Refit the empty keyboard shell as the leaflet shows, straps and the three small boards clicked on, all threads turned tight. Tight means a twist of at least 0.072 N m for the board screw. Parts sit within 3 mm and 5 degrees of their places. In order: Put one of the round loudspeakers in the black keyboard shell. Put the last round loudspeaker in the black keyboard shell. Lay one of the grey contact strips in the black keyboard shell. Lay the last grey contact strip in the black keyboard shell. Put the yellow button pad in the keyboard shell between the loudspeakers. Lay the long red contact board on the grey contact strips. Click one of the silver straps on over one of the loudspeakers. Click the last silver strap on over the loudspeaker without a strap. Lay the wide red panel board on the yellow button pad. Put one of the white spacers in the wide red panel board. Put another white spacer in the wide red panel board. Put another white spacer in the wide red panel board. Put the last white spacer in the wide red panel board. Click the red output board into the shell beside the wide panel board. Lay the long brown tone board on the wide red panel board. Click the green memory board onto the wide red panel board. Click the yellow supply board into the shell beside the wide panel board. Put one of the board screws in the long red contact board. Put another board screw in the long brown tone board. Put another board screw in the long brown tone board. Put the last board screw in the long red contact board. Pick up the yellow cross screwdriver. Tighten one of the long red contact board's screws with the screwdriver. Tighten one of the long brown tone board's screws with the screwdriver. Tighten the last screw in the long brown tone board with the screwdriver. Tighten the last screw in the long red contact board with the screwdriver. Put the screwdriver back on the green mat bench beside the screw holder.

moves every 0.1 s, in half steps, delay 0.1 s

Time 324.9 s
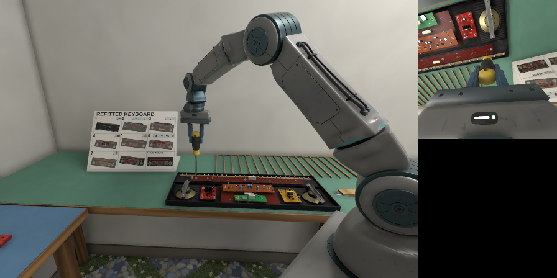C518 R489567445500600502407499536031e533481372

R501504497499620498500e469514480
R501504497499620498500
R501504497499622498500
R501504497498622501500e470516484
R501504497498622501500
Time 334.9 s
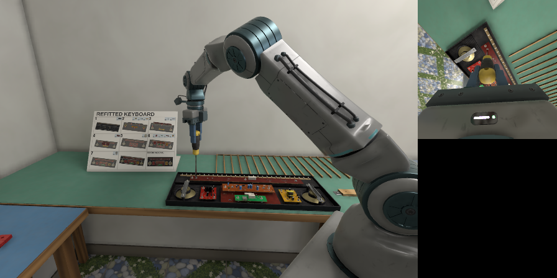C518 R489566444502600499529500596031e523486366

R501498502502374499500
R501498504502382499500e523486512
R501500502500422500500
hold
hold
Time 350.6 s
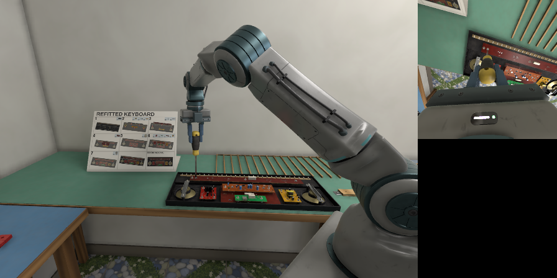C518 R489566444501600497590500544031e518490364

R499500498500486500500
hold
R500498500500500500500
hold
R500502500
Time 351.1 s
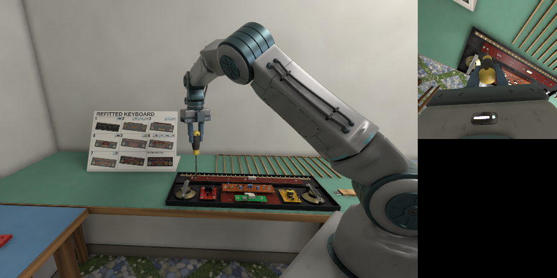C518 R488566444501600498586500550031e519489364

R501510502
R501518504500506500500
R499514503500536500500
R500510500500568500500e481516491
R498512501500588500500
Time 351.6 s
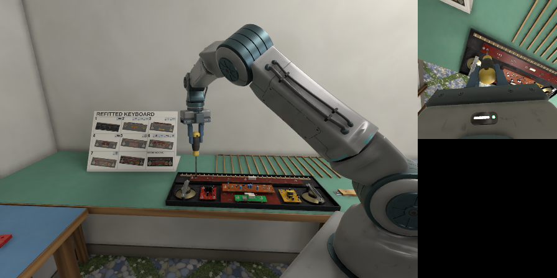C518 R488567445500600497595500530031e517491364

R498512501500592500500
R498512501500588500500
R500512500500582500500
R498512501499578498500e480520490
R498512501497578499500e480522490
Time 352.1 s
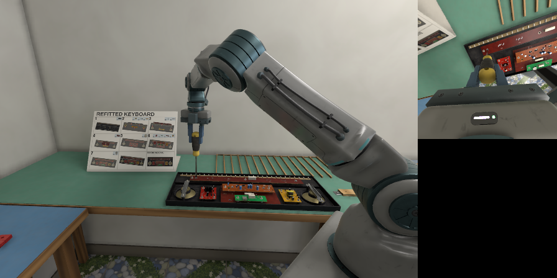C518 R488567445498600498591501459031e513494361

R498512501497578499500e481522491
R499512498500572500500e484516490
R499512498500548500500
hold
R498512501498508501500
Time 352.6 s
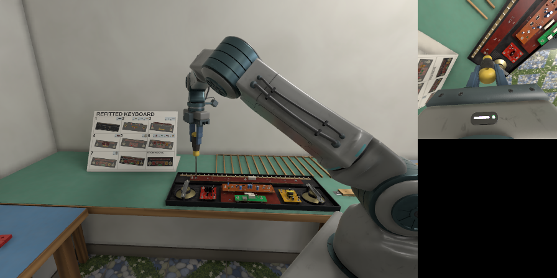C518 R488567445498600500563501423031e511497359

hold
hold
R500508500498494501500
R500502500498488501500
R502484499
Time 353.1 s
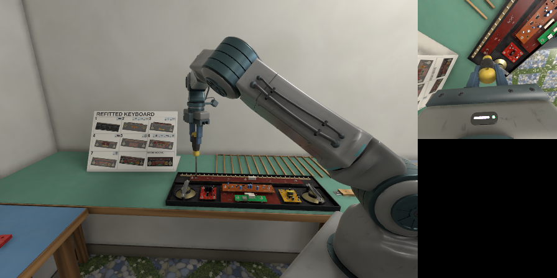C518 R488567445498600499566500425031e511497360

R510460497498492501500
R548438493497484503500
R591436490494472506500
R627454490490462509500e559434500
R639478488487456511500
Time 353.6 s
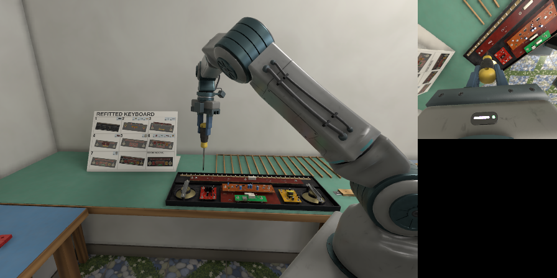C518 R503555443495600494579501438031e521485359

R639496490486454509500
R639500490485452507500
R635502489485452505500
R631504490484452503500e547484536
R625504492484452503500e539492536
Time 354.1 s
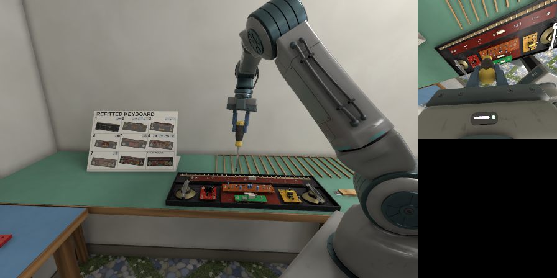C518 R538555440494597478597500475031e536476366

R623504491484452501500
R620506488485454500500
R615506487485454498500
R613506486484452497500
R608508485484452497500
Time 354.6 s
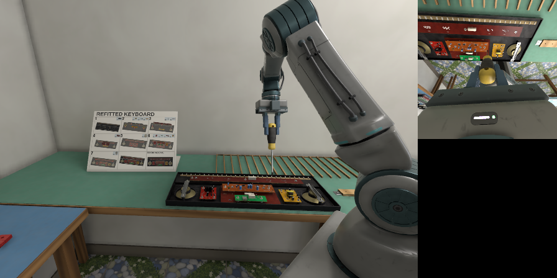C518 R567556436505593464599500515031e545475375

R607508479484452495500e520502517
R604508476486454494500e516500510
R600510473485454492500
R600510471486452490500
R598510465486452490500
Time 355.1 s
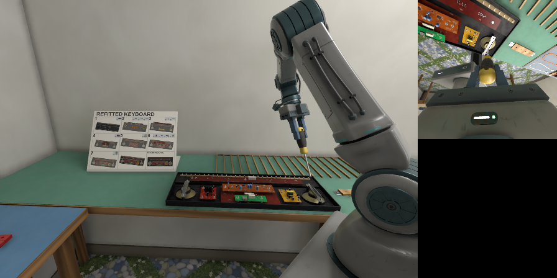C518 R594559430526587458584500554031e550474377

R596510459488452489500
R597512455489454487500
R596512453489454487500e509480470
R597514449491452486500e509478468
R598516444491452486500e511476463
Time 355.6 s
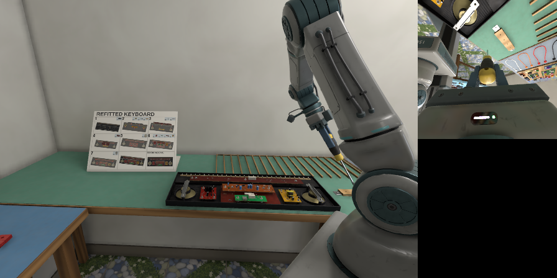C518 R618562418550579466556500583031e554469371

R598524440493454483500
R595536441495456483500
R582560447498462486500
R564578457499470490500
R538578473500482494500
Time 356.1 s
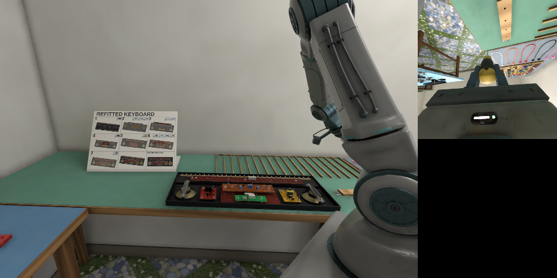C518 R640573404568571483524500597031e553469371

R515564489
R503538497
R502516499500500500500
R500502500
hold
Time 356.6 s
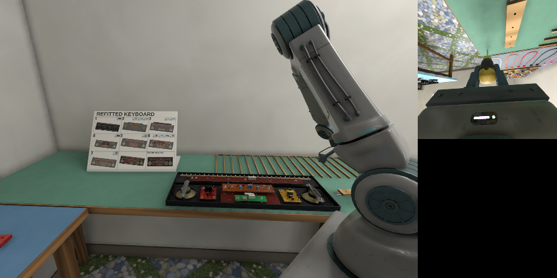C518 R642582403570570486520500598031e550475379

hold
R500504500500500500505
R497508499
R492516500
R486524502501502502500
R475540506501502504500
